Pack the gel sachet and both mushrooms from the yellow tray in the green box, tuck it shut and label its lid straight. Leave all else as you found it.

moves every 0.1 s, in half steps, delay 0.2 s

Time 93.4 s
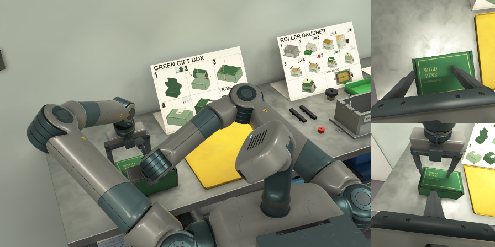C534 R449744537473571565593500537000e534680542 L436756567495598518593498537120e408656483

Le491522511
L502516496
hold
hold
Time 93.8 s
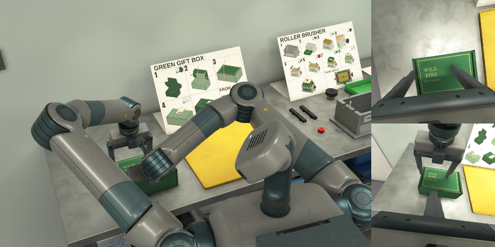C534 R449743536473571565593500537000e534679542 L436757567492598516593501537120e409657485

hold
hold
hold
R500500500
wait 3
R513490505499496498540 L504504495e487514499
R528478512499488496540 L504490495e484516494
R550460523500476493540 L504470495e478518489
R568446531498466490527 L503450498e481508484
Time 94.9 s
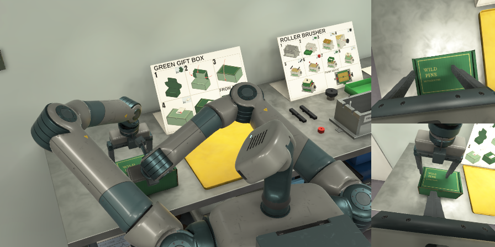C534 R450743537473571565592500538015e536678543 L436756567492598516593501537120e408658485

R580438535498460487500 L497438502506500498500e484498477
R584436537498456487500 L491438508513502501500e487492470
R582442538500454486500 L492432520521502502500
R575446538501452484500e639484542 L498428533525502505460
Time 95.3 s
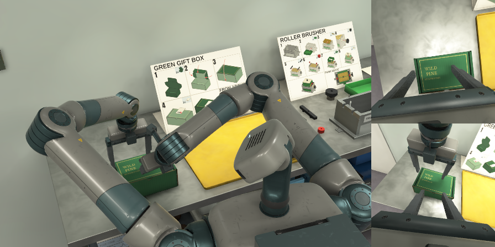C534 R461735542466574558583495555058e555672552 L436749567494598518593499538120e405658481

R572454537503452486500e633492534 L514430541520500508460e507490500
R568458535504452485500 L529442541515500511460e519494523
R567464536505452487500 L530462533507498510460e519502531
R563468534506452488500 L522480521505498507460e513506525
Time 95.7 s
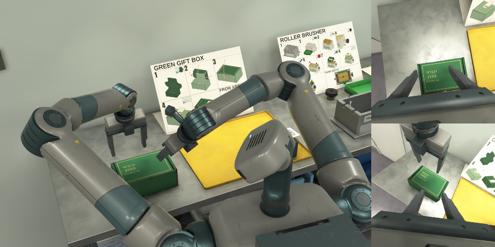C534 R473726549457576548564488576058e578670559 L436738573491595530593497537080e406655479

R560472534506452488500 L510492508502500503468e504508517
R556476532506452488500 L504496502501500502500e500508510
R555480530509452489500
R555486530510452490500
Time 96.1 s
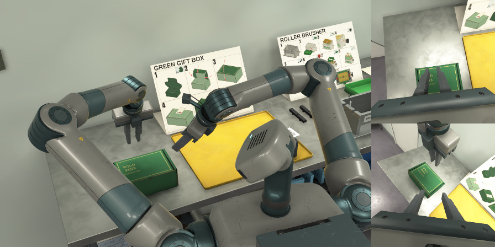C534 R483721555451578538539481590058e597672562 L439735577487594532593500537016e407655481

R555490530510452490500
R553494531510452490500
R553498531513452491500
R555500530513452491500
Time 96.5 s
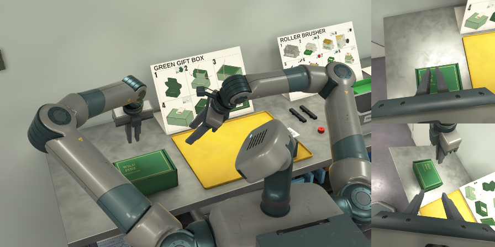C534 R492718560446580528511474596058e611678563 L439734577487594532593500537016e407656481

R555502530514452493500
R555506530514452493500
R557510529514452493500
R558512531514454493500
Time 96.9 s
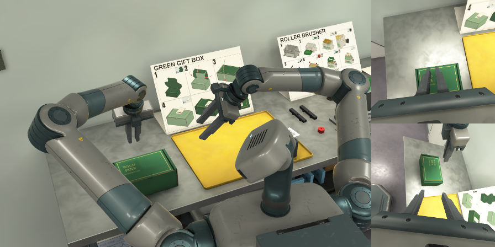C534 R501719566444581518483467593058e622685563 L439735577487594532593500537016e407656481

R561514531517454493500
R563516532517454493500
R566520532517452493500
R567522534515452494500
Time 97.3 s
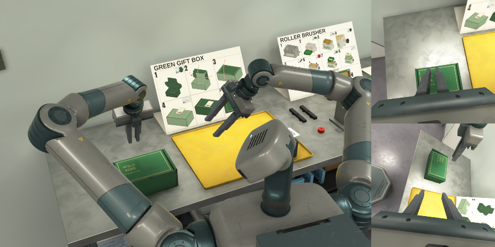C534 R512721572443582509455460580058e631692562 L439735577487594532593500537016e407656481

R570524534515452494500e542536490
R573526535517454493500
R576526535518454495500
R578528536518454495500
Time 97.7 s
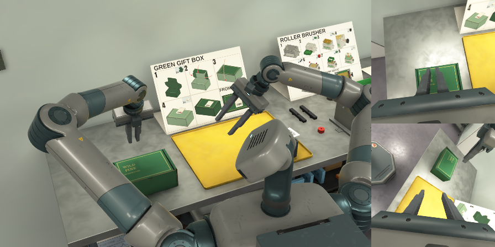C534 R524726578445583501434455560058e639698560 L439735577487594532593500537016e407656481

R582530538517452496500
R586530540517452493500
R590532542517452493500
R593532543517454493500
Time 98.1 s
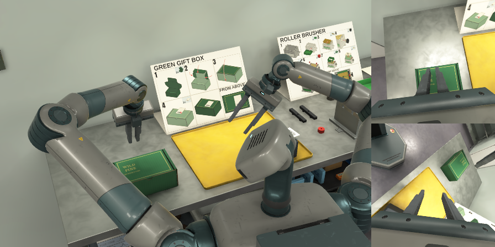C534 R535730584447585495421453539058e646704558 L439734577487594532593500537016e407656481

R597536545515454494500e525518487
R600538545515454494500
R603538550517452493500
R606538551517452493500
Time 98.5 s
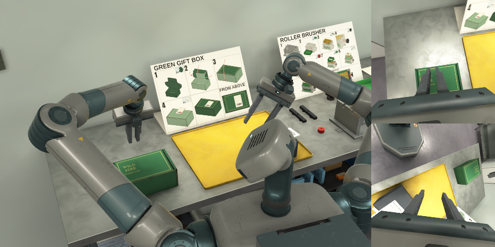C534 R553737593453587489412453508058e651708555 L439735577487594532593500537016e407656481

R608538554515452494500
R611540554515452494500
R609542556514454493500
R604540555514456493500
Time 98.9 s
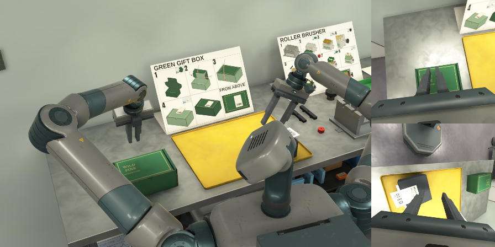C534 R569742601458589485412456482058e654711554 L439734577487594532593500537016e407656481

R584532544510464493500e490498507
R562522533508474494500
R534512518
hold
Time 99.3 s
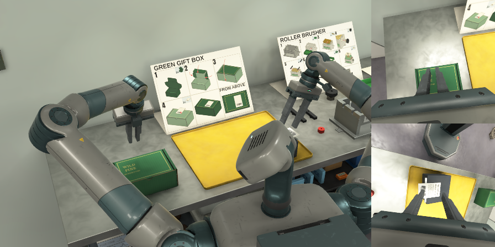C534 R585749609465592481418460459058e654712554 L439734577487594532593500537016e407656481

hold
hold
hold
hold
